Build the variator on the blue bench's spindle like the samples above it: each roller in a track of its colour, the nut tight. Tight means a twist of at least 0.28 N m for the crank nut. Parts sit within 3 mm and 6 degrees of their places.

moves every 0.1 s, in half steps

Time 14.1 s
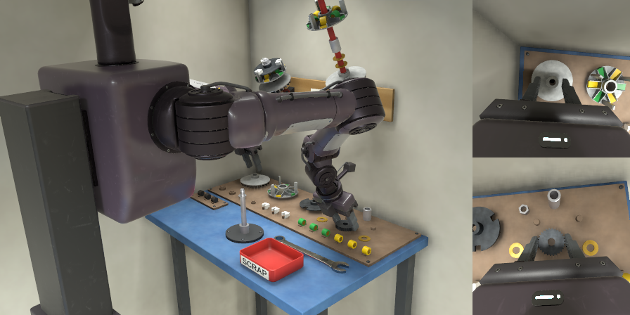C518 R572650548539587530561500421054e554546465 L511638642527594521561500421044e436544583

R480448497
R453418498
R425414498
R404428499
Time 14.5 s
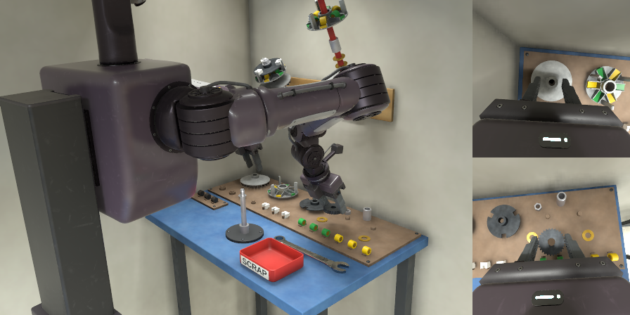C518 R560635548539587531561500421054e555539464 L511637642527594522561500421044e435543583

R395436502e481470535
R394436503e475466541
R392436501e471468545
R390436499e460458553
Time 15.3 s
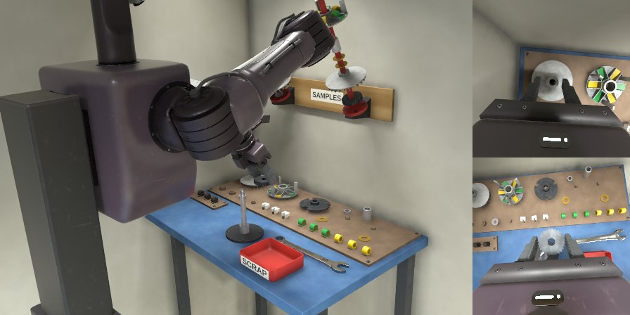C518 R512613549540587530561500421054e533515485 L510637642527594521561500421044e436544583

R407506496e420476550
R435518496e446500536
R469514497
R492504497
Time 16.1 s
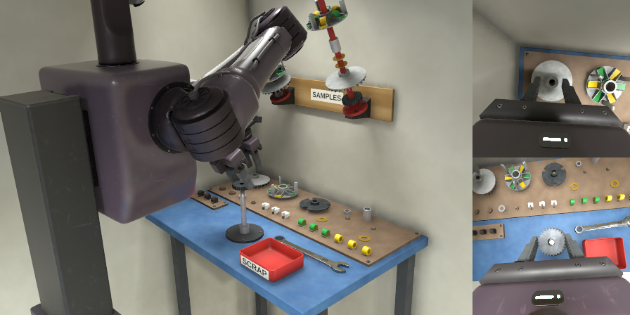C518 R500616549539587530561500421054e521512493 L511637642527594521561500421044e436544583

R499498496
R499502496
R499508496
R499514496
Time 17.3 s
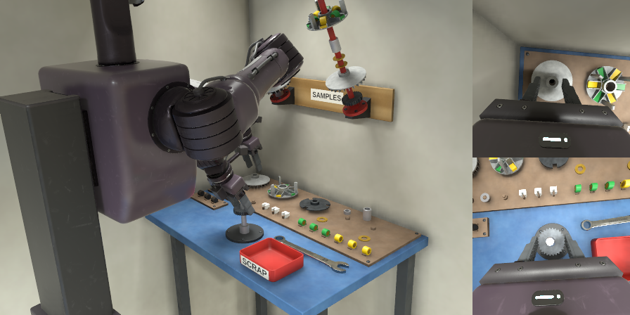C518 R500636549540587530561499421054e520526499 L511637642527594521561500421044e436544583

R500560497e517576506
R500534497
R500516497
R497508497
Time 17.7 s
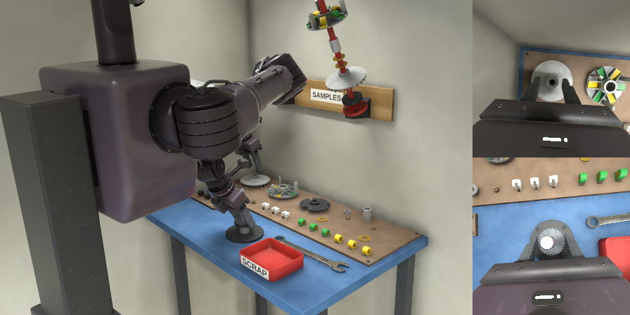C518 R500644549539587530561500421054e522536500 L511637642527594521561500421044e436544583

R497504497
hold
R500500497
hold
hold
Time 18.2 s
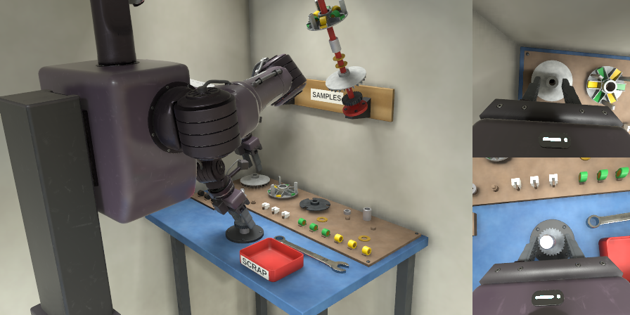C518 R499645549539587530561500421054e522537500 L511637642527594521561500421044e436544583

R500500497500500500514 L499508493
L499518490
L499522493
L499522496500500500500
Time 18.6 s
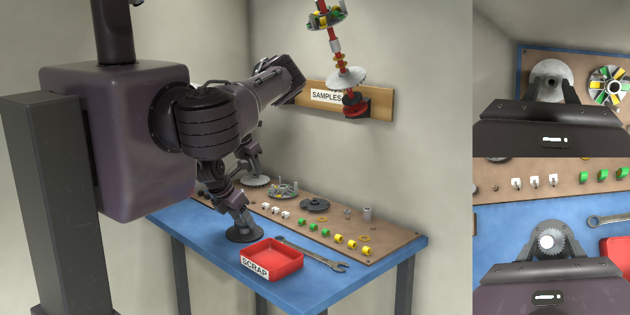C518 R499645549539587530561500421067e522537500 L511642641527594521561500421044e436546583

L499518496
L499508496
L497502494
hold
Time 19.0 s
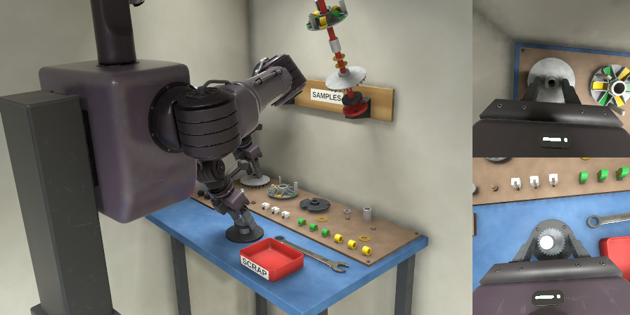C518 R500645549539587530561500421068e522537500 L511644641527594521561500421044e437548582

L499498496
L499498496500500500460
L499498496500500500460
L499498496500500500460
hold
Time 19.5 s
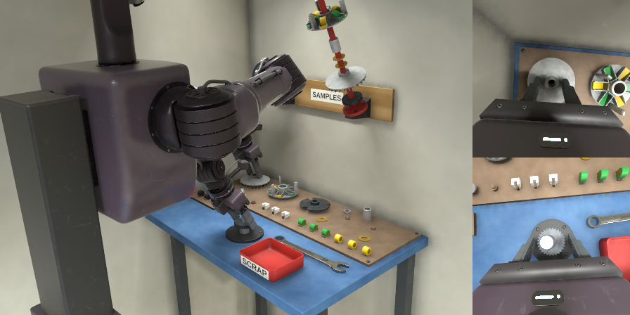C518 R500645549539587530561500421068e522537500 L511644641527594521561500421043e437548582

hold
L499496496500500500464
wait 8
R499498496
hold
hold
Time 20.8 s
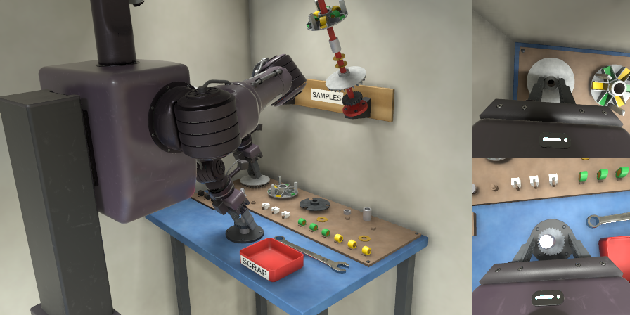C518 R499645548539587530561500421068e522537500 L511644641527594521561500421030e437548582

hold
R500488497 L497482494
R500472497 L497472494
R499442496 L499476496
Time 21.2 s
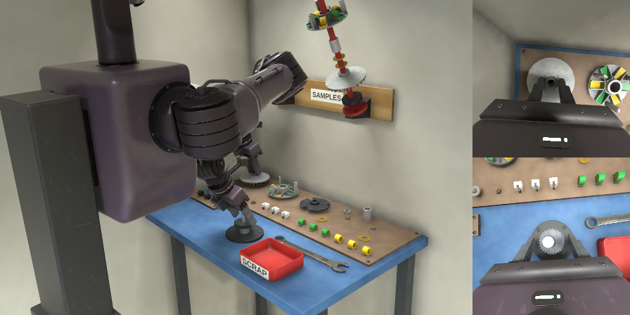C518 R499641548539587530561499421068e522535500 L511641641527594521561500421030e436546583

R501418496500500500478
R503406497501502501500e513440479 L499494496
R511410500501508504500e506424475
R542438506500524520500e539450457
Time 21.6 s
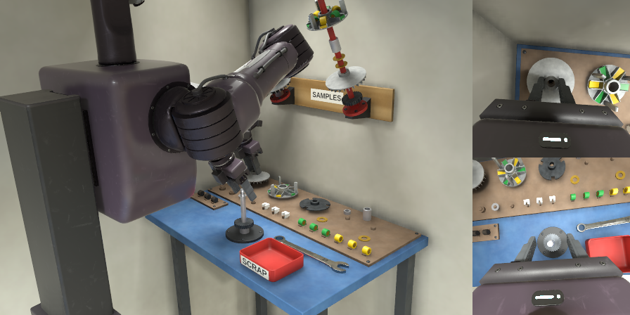C518 R501622549538588529558502418055e524522495 L511641641527594521561500421030e436546583

R576470512498538533500e570490443 L499492493503502500500
R600502517494532531500 L509466472506512503500
R609524520491514523500e557538461 L521440444506524506500
R606534520489498514500 L528436417510536507500
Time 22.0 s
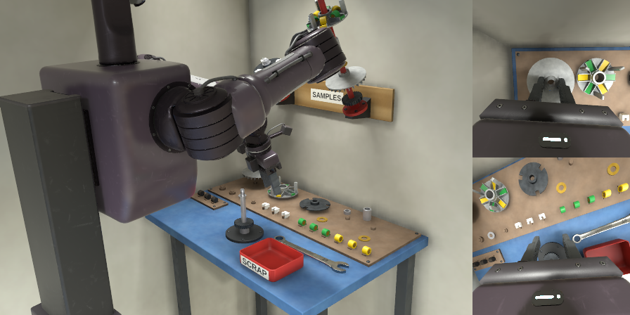C518 R523623554523596518541507409046e539523484 L514633634527594521551505414030e434540584

R604540518489486508500 L530450399513546510500
R603540520490480504500 L534458392514550511500
R603542520490478504500 L537458389514550511500
R592540517491478503500 L533458387513544510500
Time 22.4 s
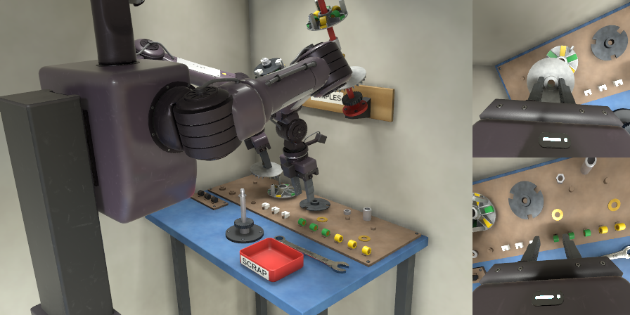C518 R546633558517598512553501415046e542530483 L521624610527594521515518403030e434529582

R575538514494482503500 L523458389510534507500
R555546511496486504500 L501456387504516504500
R540552506497490503500 L480456388499496499500
R518534502e490544515 L460458393493478496500e482474498
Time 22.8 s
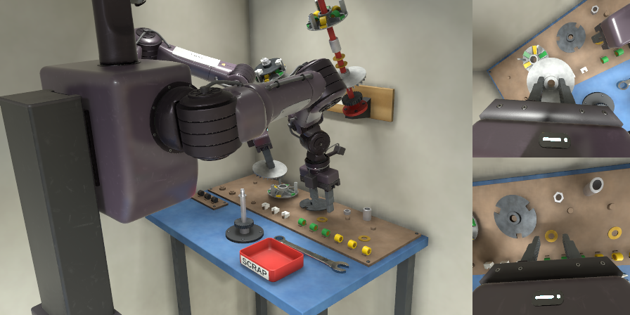C518 R558643561513599510561500421046e539539487 L521615586527594522508520402030e433522581

L448458398489464491500e480478500
L443458399487456490500e477482503
L440458399486454491500e483484500
L443460399486456491500e492486497
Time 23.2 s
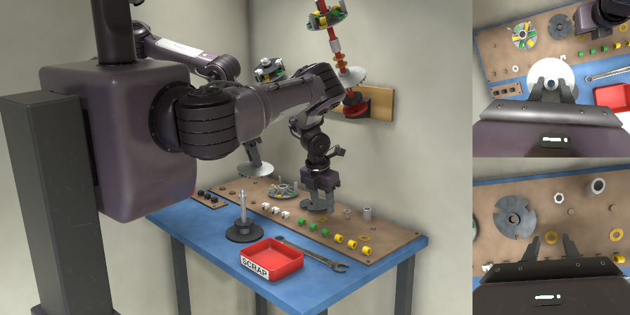C518 R557643561513599511561500421046e539541487 L508606564527594522539510409030e428516581

L446466402486458491500e502488493
L454486419487462493500e509494494
L465508439492472494500
L481528463494484497500
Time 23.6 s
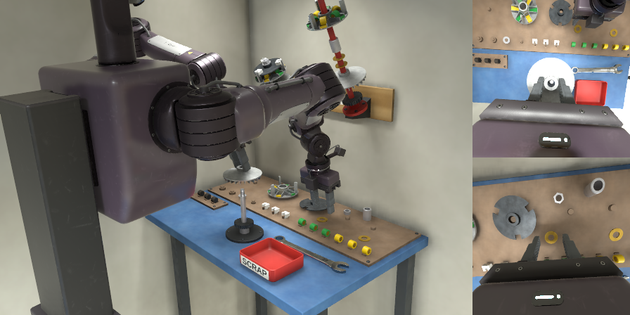C518 R558643561513599511561500421046e539541487 L499605549527594522560501420030e429514580

L492538486
L496526496
hold
hold
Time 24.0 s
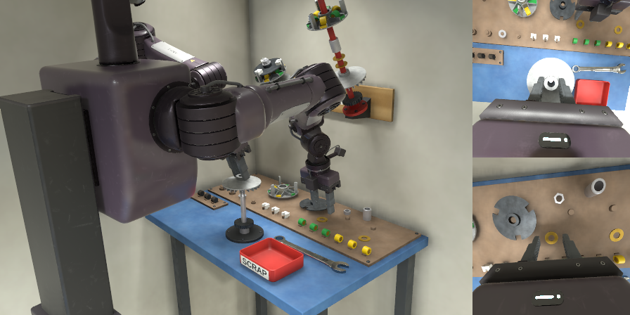C518 R558644561513599511561500421046e539541487 L499610548527594521561500421030e431518580

hold
L500496497
hold
hold
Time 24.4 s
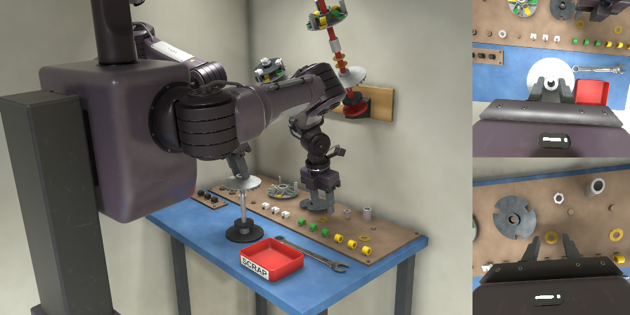C518 R558643561513599511561500421046e539541487 L499609548527594521561500421030e431517580

L501500499
L500506497
L499514499
L499520499
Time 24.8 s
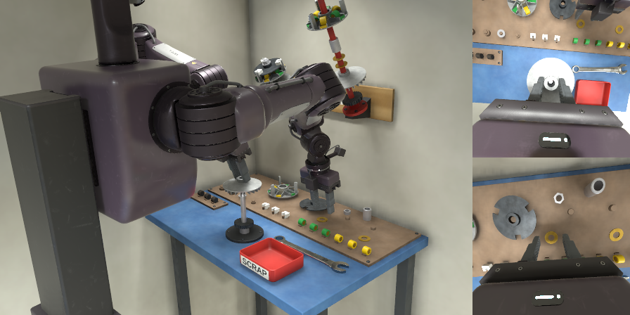C518 R558643561513599511561500421046e539541487 L499612548527594521561500421030e432518580

L497524497
L499526496
L500526497
L499536499
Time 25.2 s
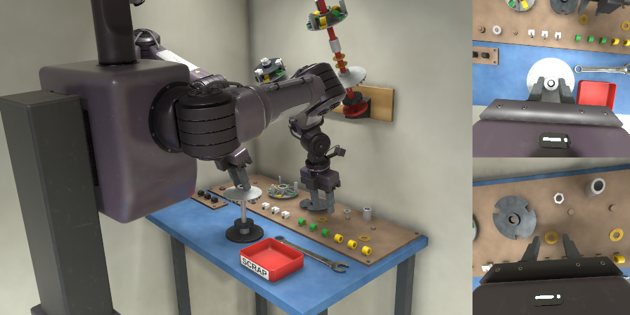C518 R558643561513599511561500421046e539541487 L499618548527594521561500421030e433522581

L497556497e517528500
L497570497
L500572497
L500556497
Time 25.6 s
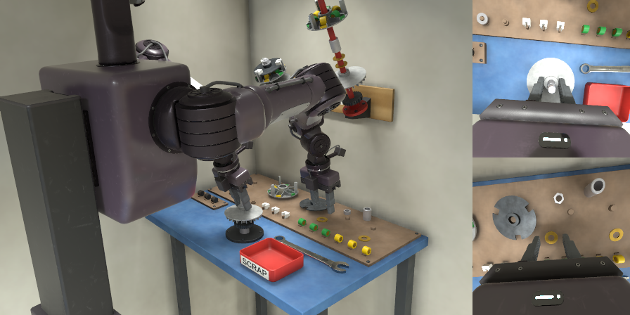C518 R558644561513599511561500421046e539541487 L499634548527594521561500421030e437530581

L499528499
L499508499
hold
hold
L499498499500498500500
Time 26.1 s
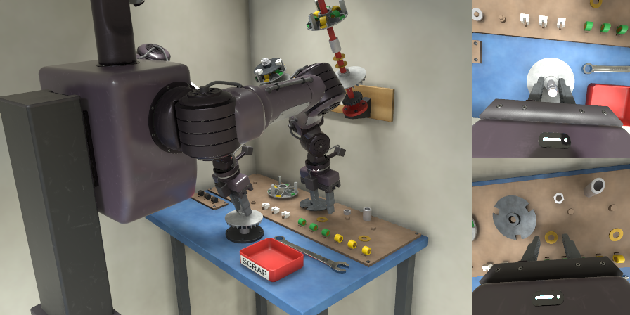C518 R558643561513599511561500421046e539541487 L499636548527594521561500421030e438533581

hold
hold
R497512497 L500498497500500500511
R497524497
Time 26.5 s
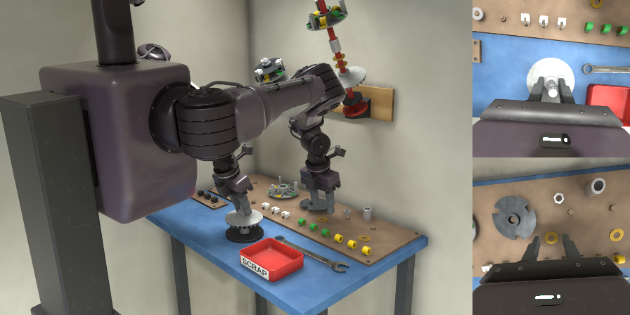C518 R558645561513599511561500421046e539541487 L499636548527594521562500421030e438533581

R497528497
R497524497
R499518496e494526508
R500510497e496526501 L497500497
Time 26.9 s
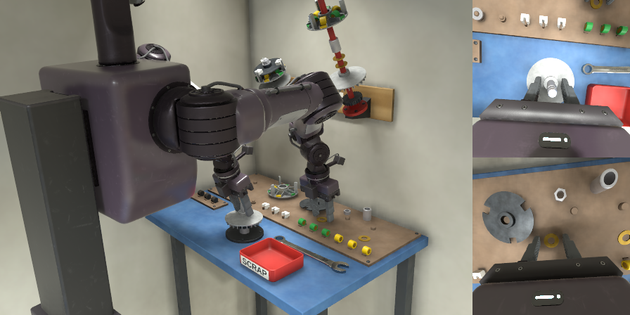C518 R557650561513599511561500421046e538546488 L499636548527594521562500421041e438533581

hold
hold
hold
R497500497499500499460
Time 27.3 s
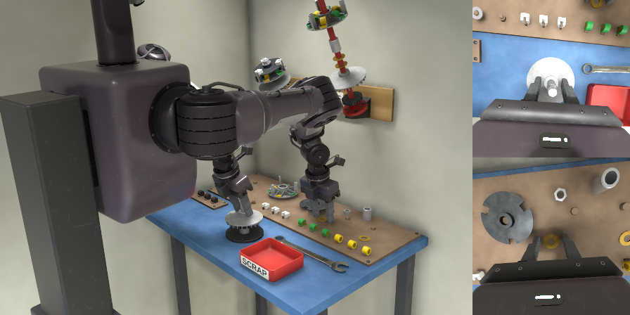C518 R557651561513599511561500421046e539547487 L499636548527594521562500421041e438533581

R497500497500500500460
R499500496500500500460
hold
R499500496500500500460
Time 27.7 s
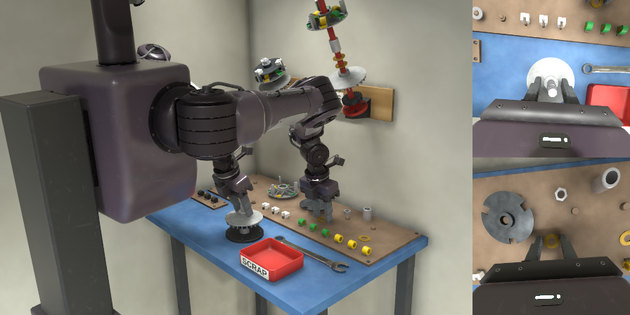C518 R557651561514599510561500421030e538547488 L499636548527594521562500421041e438533581

R500500494500500500470
hold
hold
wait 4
L500500500
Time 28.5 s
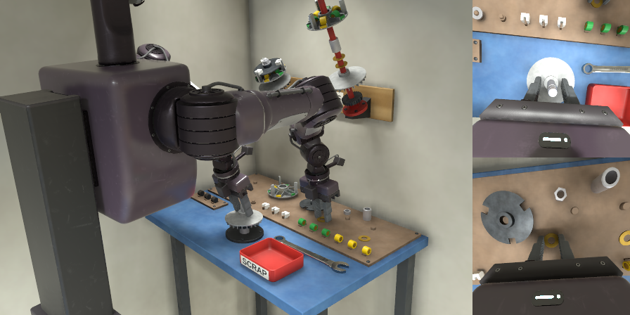C518 R557651561514599510561500421029e538547488 L499636548527594521562500421041e438533581

hold
hold
hold
R500488497 L499488499
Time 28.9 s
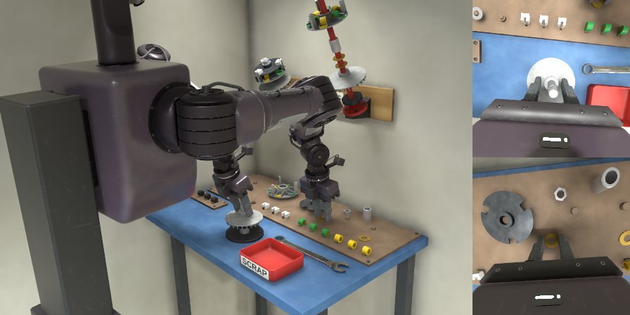C518 R557651561513599510561500421028e538547488 L499636548527594521562500421041e438533581

R500478497 L499474499
R499480499 L500444497
R497490497 L501422501501500501506
L512424521e477456500
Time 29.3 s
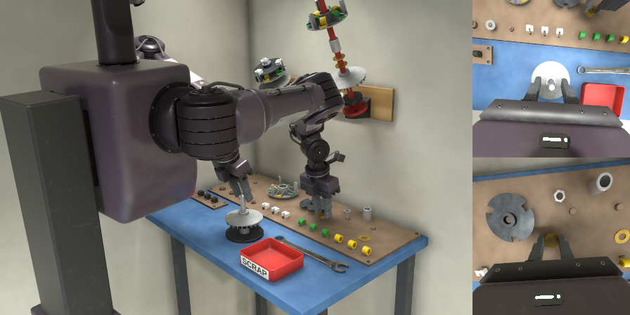C518 R557648561514599510561500421028e539545487 L500623549527594521562500421041e435527581

L526442544500500500500e476470501
L543474570500498497500e480492505
L554504590e490512507
L558516597501498499500e504520504
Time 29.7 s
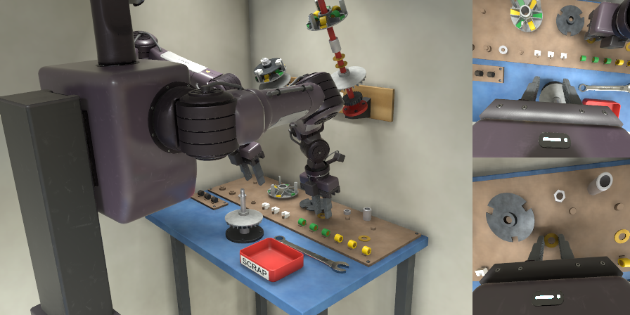C518 R557648561514599510561500421028e539545487 L510620566527594522563500422047e431524582

L558518597501498499500e514520500
L558516597500498497500e520520497
L557516595500498497500
L557516595501498496500
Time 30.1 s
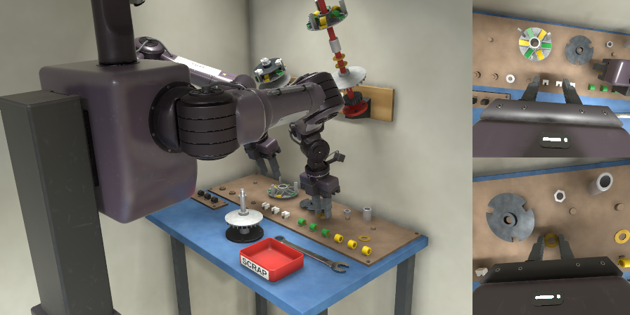C518 R557648561514599510561500421028e539545487 L523624588528593522564499423047e435528582

R494492494 L555518597503498497500
R476462490 L550522600504500496500
R454428481 L541528594507504493500
R428422469 L522540571509506494500
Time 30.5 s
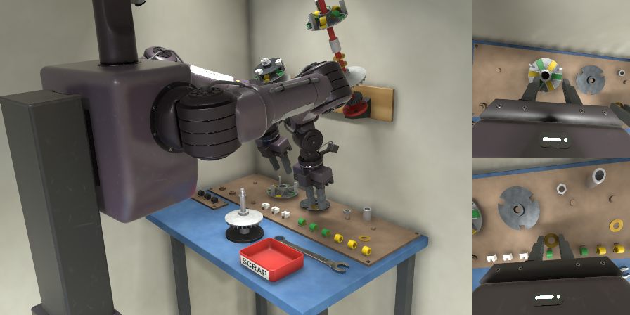C518 R551638559514598511561500421028e542539484 L534630609531592524563499422047e442535579

R407432462 L505548542507506496500
R397440461 L500534517
R392440463 L500512503
R387442470e481456510 L500500497501500499500
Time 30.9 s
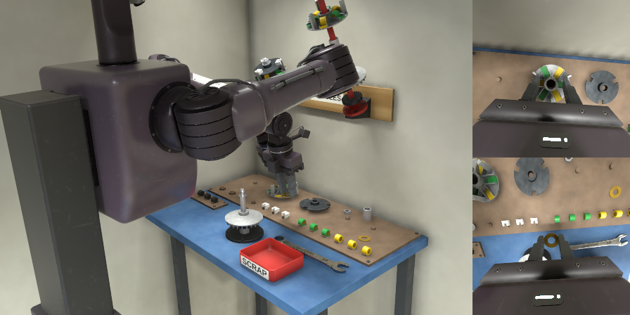C518 R528624551514598511561500421028e544531479 L534635614533591526561500421047e444540579

R386444477e466446522
R388446483e453440529 L497498497
R394454489e450452532
R417484492e461480529
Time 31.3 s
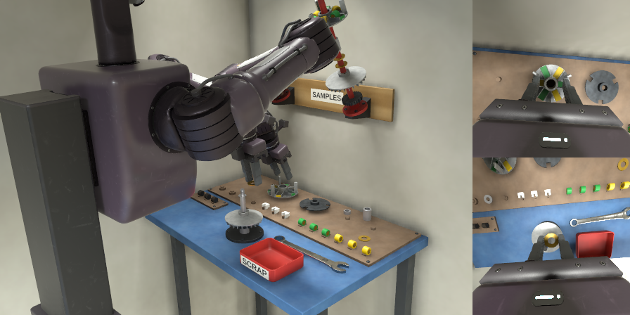C518 R505614549514598510561500421028e535518485 L534635614533591526561500421047e444540579

R444512494e476508527
R472514497
hold
hold
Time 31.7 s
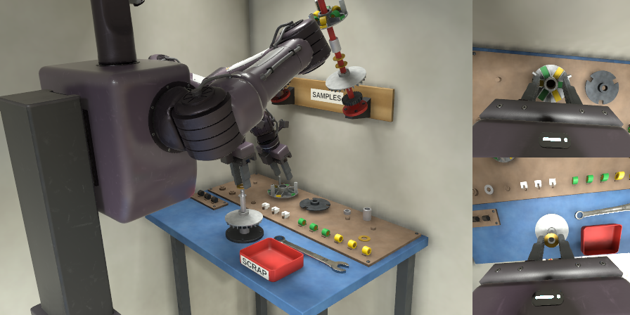C518 R499616548514599510561500421028e532519488 L534636614533591526561500421047e444540579

hold
hold
hold
R499500496
R499504496
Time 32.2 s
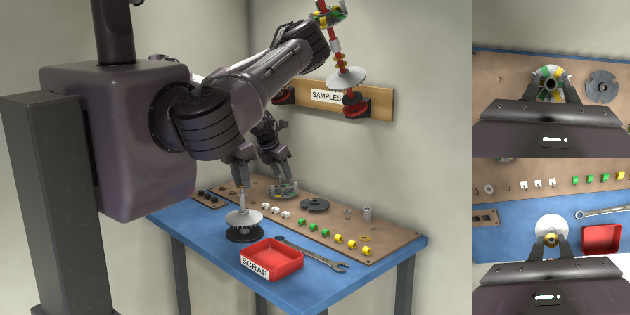C518 R499616548514599510561500421028e532519488 L534636614533591526561500421047e444540579

R499510496
R499516496
R499522496
R500526497
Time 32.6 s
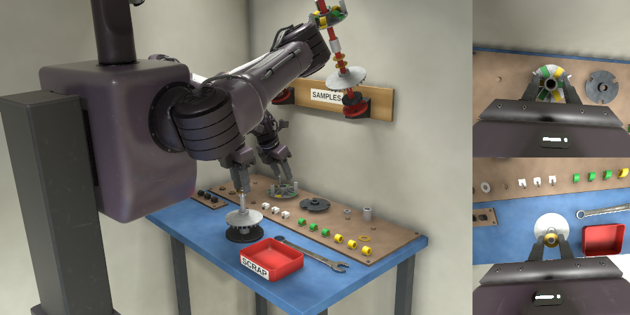C518 R499620548514599510561500421028e532521489 L534636613533591526561500421047e444540579

R500528497
R500532497
R500548497
R499560496
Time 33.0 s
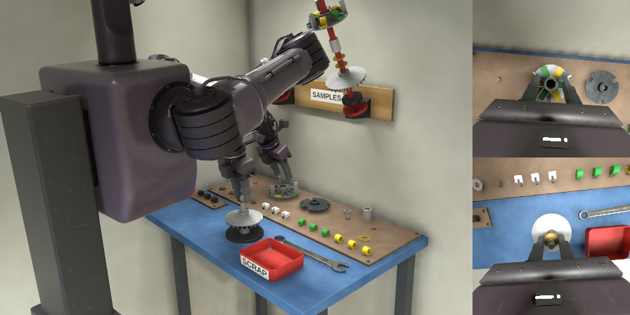C518 R499628548514599510561500421028e532526491 L534636613533591526561500421047e444540579

R499544496
R497518497
R499504496
hold
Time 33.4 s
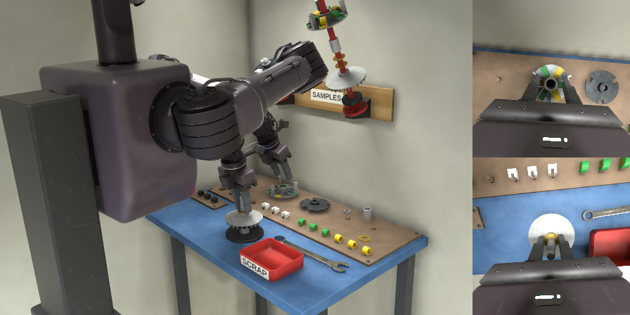C518 R499634548514599510561500421028e532530492 L534636613533591526561500421047e444540579

hold
R499500496500500500514
hold
hold
hold
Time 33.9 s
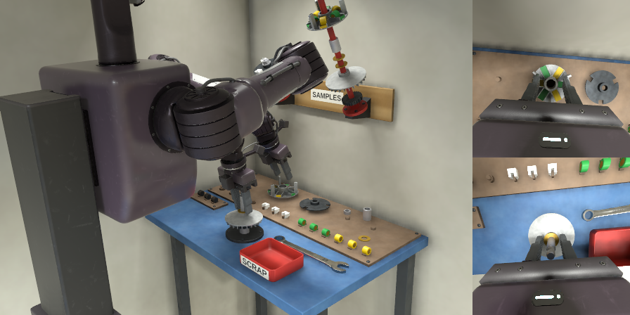C518 R499635548514599510561500421042e532530492 L534636614533591526561500421047e444540579

hold
hold
R500496497
R500488497
R500472497
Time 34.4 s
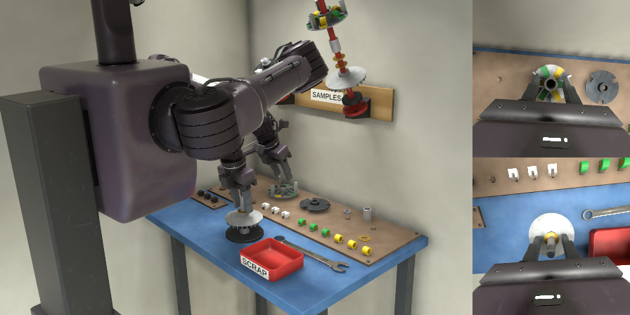C518 R499633548514599510561500421042e532529492 L534636614533591526561500421047e444540579

R500444497
R500420497500500500504
R501406496e499442479
R511410494e493428473
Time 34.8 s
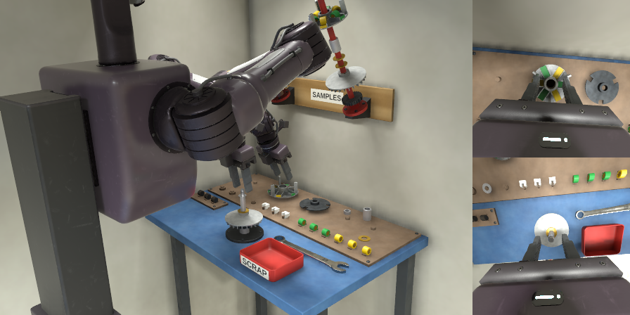C518 R499616548514598511561500421042e532520488 L534636613533591526561500421047e444540579

R545442486499500501500e513448462
R581480477496500504500e537480452
R605506473496500507500e550506448
R614518470496500507500e556524448
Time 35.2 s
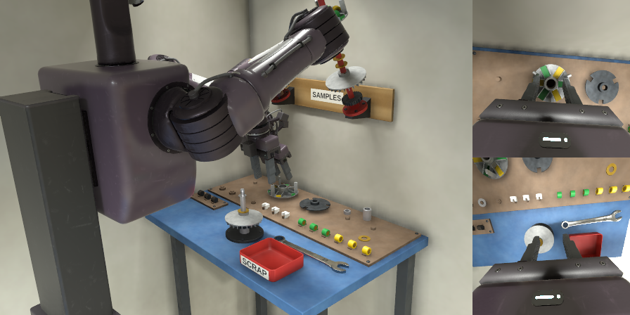C518 R518612544510599508561500421046e539513478 L534636613533591526561500421047e444540579

R611524470496500504500
R608524470496500504500
R605526470496500504500
R604530472496500504500
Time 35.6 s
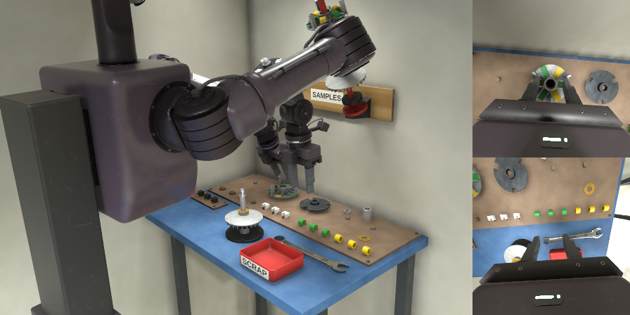C518 R542618538506600504561499421046e548518468 L534636613533591526561500421047e444540579

R602540473497500506500
R604546474497500506500
R601550474497500503500e514546497
R595552474497500503500e514558500
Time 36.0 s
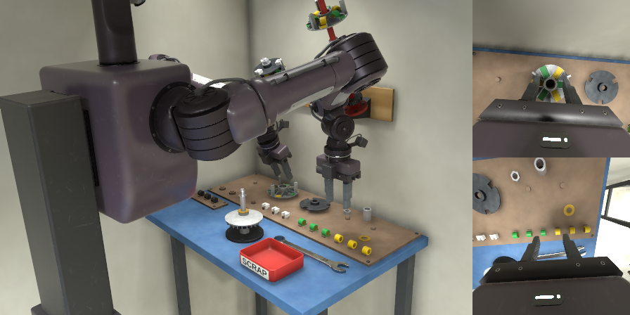C518 R564629532502600502562500421046e552525464 L534636613533591526561500421047e444540579

R580552476497500503500
R565548481497500503500
R548552486e495558524
R533554491
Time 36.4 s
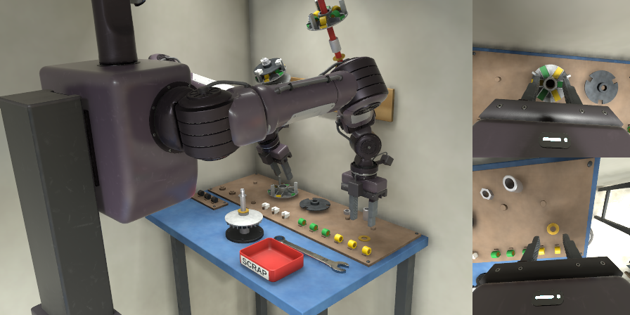C518 R578641529500600500562500421046e554536465 L534635613533591526561500421047e444540579

R516538493500500500500
hold
hold
hold
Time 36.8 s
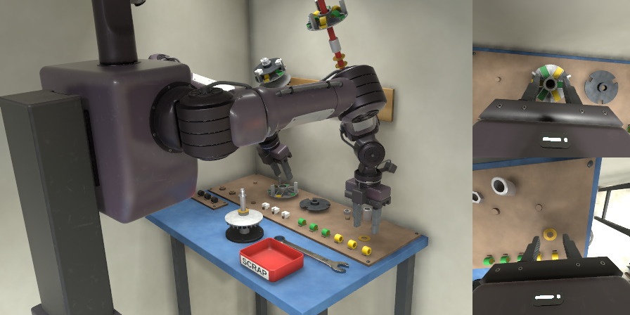C518 R580644528500600500562500421046e554540466 L534636613533591526561500421047e444540579

hold
hold
R497498500
hold
R496498499
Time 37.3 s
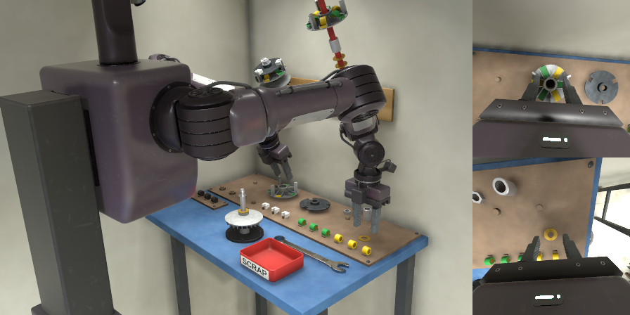C518 R579644529500600500562500421046e554540466 L534636613533591526561500421047e444540579

hold
hold
hold
R496512499
R494524497
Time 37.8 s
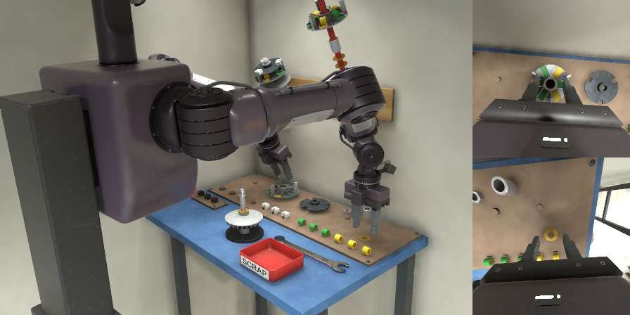C518 R579646529500600500562500421046e554540466 L534635613533591526561500421047e444540579

R494528497
R497524497
R499516499
R497510497
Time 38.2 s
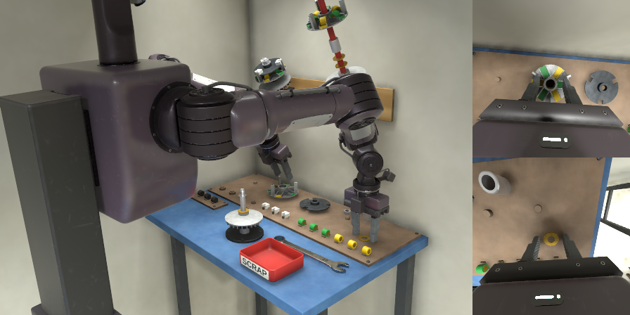C518 R579651529500600500562500421046e553544468 L534636613533591526561500421047e444540579

hold
R497500497
hold
R499500499500500500460
R499500499500500500460
R499500499500500500460
